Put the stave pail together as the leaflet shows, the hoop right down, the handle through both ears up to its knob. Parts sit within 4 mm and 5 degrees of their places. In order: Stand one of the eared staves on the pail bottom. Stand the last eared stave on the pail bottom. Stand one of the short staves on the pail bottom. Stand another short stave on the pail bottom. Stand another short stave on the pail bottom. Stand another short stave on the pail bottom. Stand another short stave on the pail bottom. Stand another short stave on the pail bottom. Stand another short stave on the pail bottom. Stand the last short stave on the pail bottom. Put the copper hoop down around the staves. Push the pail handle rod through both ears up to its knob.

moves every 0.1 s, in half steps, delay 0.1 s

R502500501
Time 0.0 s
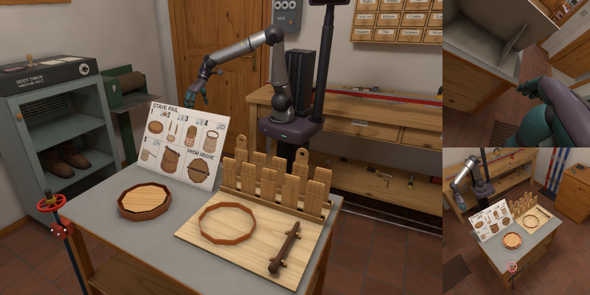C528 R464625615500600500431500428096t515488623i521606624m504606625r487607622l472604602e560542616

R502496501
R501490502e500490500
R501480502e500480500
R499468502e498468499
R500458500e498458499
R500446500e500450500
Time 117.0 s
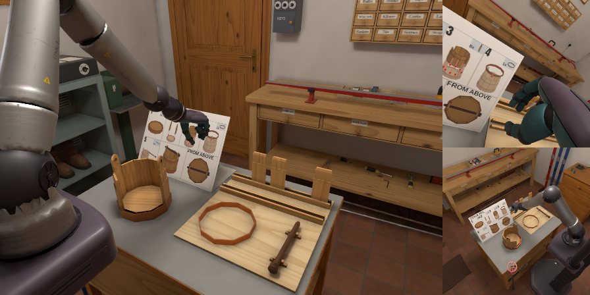C528 R478607475510598514570483569024t515527625i523566626m507566625r490541566l479539560e419493400

R668518540490476505500
R668524540488476507500
R668530538487478509500
R662540537485480508500
R650550535486484511500
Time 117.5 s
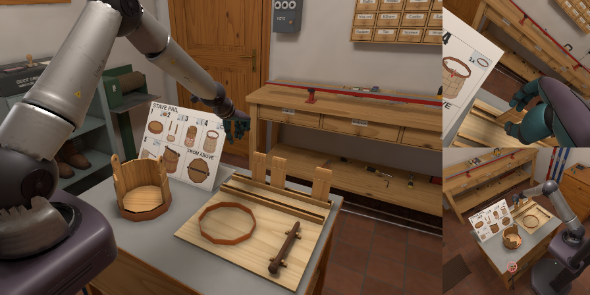C528 R511612482504600506559492580024t515527625i523566626m507566625r490541566l479539560e447504404

R619560528489488507500
R584564519494490505500
R547550510
hold
hold
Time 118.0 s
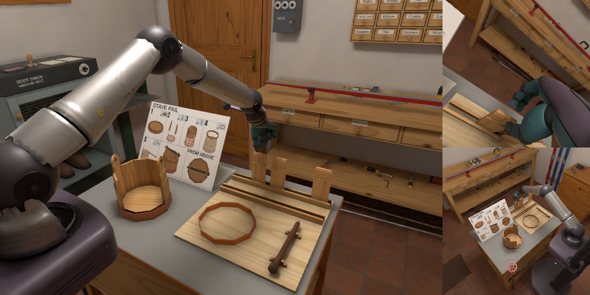C528 R530623486500600500553500585024t515527625i523566626m507566625r490541566l479539560e464524408

hold
R501500498
hold
R501502498t500502500i500499500
R499520498t500507498i500497499m500498499
R499540498t500506500i500495500m500496501
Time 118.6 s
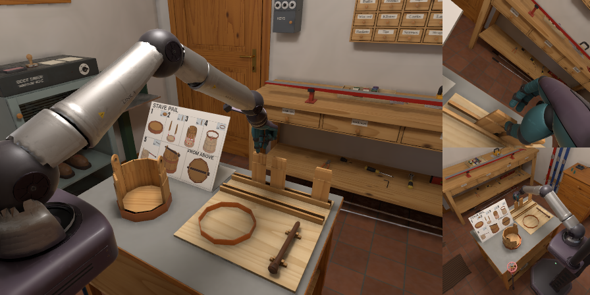C528 R531624487500600500552500585023t515527625i523566626m507566625r490541566l479539560e465526408

R499552498500502500500i500495500m500496501e504538516
R499550498t500502500i500496500m500496500
R499536498t500504500i500495500m500494500
R499522498t500504500i500495500
R499510498500500500500t500502499i500499499m500499499
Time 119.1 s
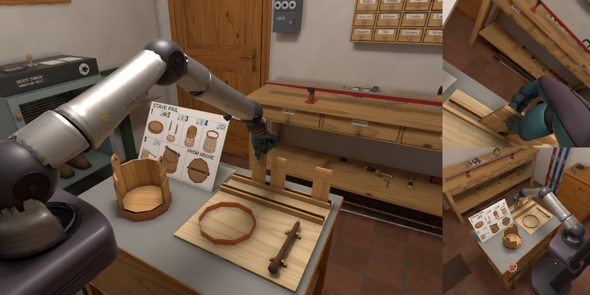C528 R531632487500600500553500585010t515534624i524559625m507560625r490541566l479539560e466531410

Rt501510496i499496498m499496497r500500498l500500498
Rt502518493i499493497m499493496r500500497l501500497
Rt502519493i498490497m499491497r500500497
Rr500500497l501501497
Rm500492496r500500497
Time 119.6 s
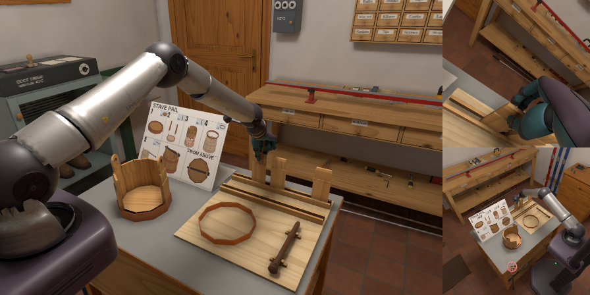C528 R531634487500600500553500585004t516538623i524557625m506557624r490541563l479539557e466532410

Rr500500497l500500498
Rr500500497l500500498
hold
R499500496r500501498l500501498
hold
hold
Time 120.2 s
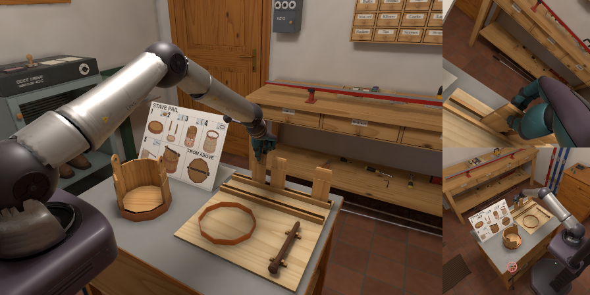C528 R531634487500600500553500585004t515538624i523557625m506557624r490541558l479540552e466532410

Rt501518493m499493497r499501498l500501499
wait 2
R499472498
R493446496
R467424484
R433420465
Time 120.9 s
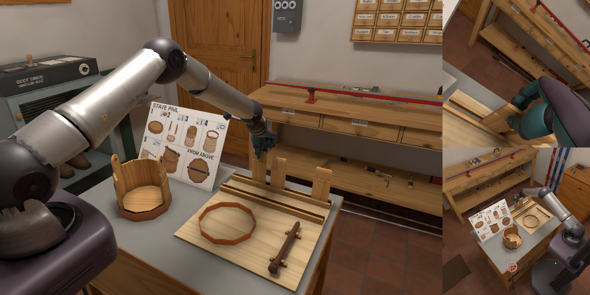C528 R530630486500600500553500585004t515538623i523557625m506557625r490542556l478541551e465530410

R395430447500498500500
R370444432500496500500
R357460421500494500500
R350470415500494500500
R347480412500494500500
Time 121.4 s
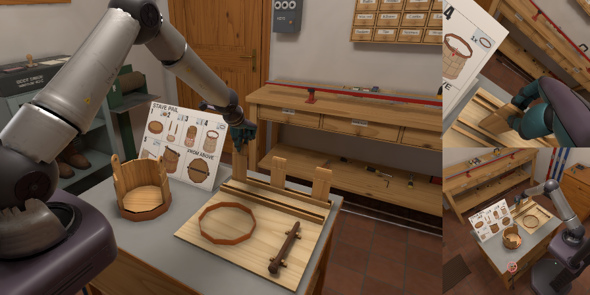C528 R509618476500600501552499586004t515538623i523557625m506557625r490542556l478541551e457508402

R347486410500494500500
R347494410500494500500
R347498412500492500500
R344504413
R343508417500494500500
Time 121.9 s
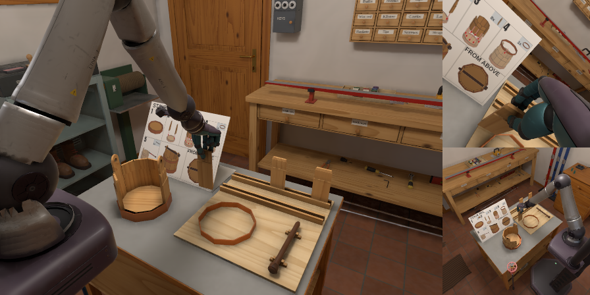C528 R478616460501600502548498588004t515538623i523557625m506557625r490542556l478541551e451492388

R342512423500494500500e469476478
R339514431500492500500e464484493
R338518441
R335520452500494500500
R338524468
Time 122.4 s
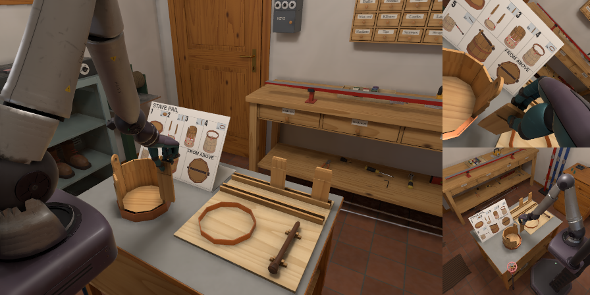C528 R446619447501600502545497589004t515538623i523557625m506557625r490542556l478541551e444487384

R347528481500496500500
R373530493
R402532500
R441522501
R471512500
